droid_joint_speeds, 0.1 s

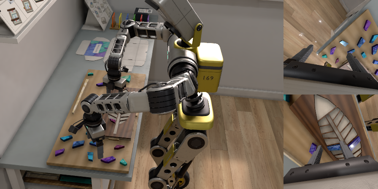R joints 81 27 -99 110 78 -81 17, 365 -58 79, 0 0 -100, -92 38 0, 57. L joints -32 119 15 109 -72 65 -123, 386 379 171, 0 1 -100, 50 -87 -1, 110. Torso joints 430. Base. Camera 180 1257 1097, 3 -80 -60, -100 -6 3

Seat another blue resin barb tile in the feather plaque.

[-0.10, 0.46, 0.15, 0.19, -0.06, -0.09, 1.54, 0.57, 0.00, 0.00, 0.00, -0.01, 0.00, 0.00, -0.01, 0.00, 0.000, 0.000, 0.000, 0.00]
